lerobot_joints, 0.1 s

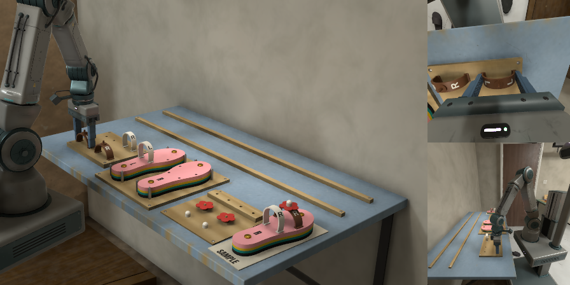R joints 12 13 34 132 -12 38 43, 392 113 32, 0 0 -100, 21 98 0, 72. Torso joints 393. Base. Camera -775 -1236 719, 75 55 -37, 60 -80 3
{"j1.pos": 12.3, "j2.pos": 12.7, "j3.pos": 34.1, "j4.pos": 131.8, "j5.pos": -11.6, "j6.pos": 38.4, "j7.pos": 42.5, "grip.pos": 65, "t1.pos": 393.0, "forward.pos": 0.0, "left.pos": 0.0, "turn_left.pos": 0.0}

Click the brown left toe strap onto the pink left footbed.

{"j1.pos": 14.1, "j2.pos": 9.6, "j3.pos": 34.9, "j4.pos": 130.6, "j5.pos": -8.4, "j6.pos": 41.9, "j7.pos": 39.0, "grip.pos": 52, "t1.pos": 393.1, "forward.pos": 0.0, "left.pos": 0.0, "turn_left.pos": 0.0}
